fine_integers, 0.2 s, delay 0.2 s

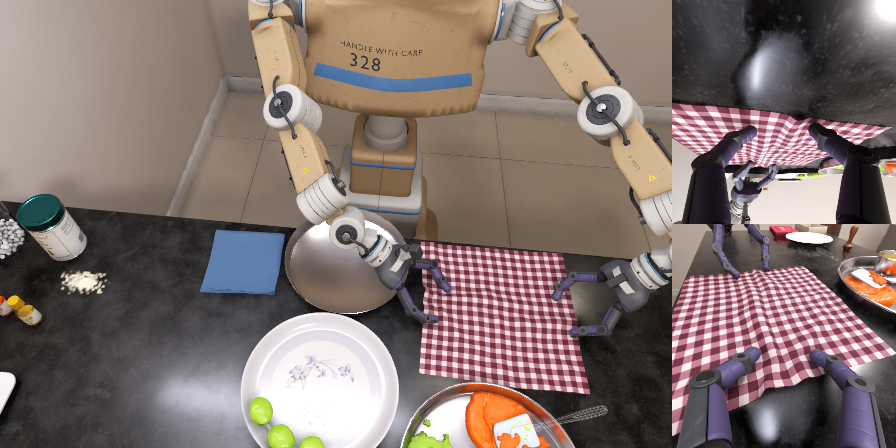R 568 127 12, 29 80 -53, 94 -34 0, 57, tips 0 -36 146, 0 38 147. L 569 374 15, 17 -57 -81, 96 29 0, 60, tips 0 37 146, 0 -39 147. Camera 1024 -19 867, -58 -7 -81, -11 99 0
56834,12743,1240,-19162,-13459,-10689,5749,0,-3595,14644,0,3814,14690,56941,37358,1543,15419,20772,-5061,5972,0,3687,14641,0,-3946,14661

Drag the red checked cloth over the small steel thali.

56690,12670,922,-19215,-13460,-10613,4918,0,-2731,14564,0,3829,14589,56908,37286,1268,15428,20793,-5087,5137,0,2795,14658,0,-3956,14741
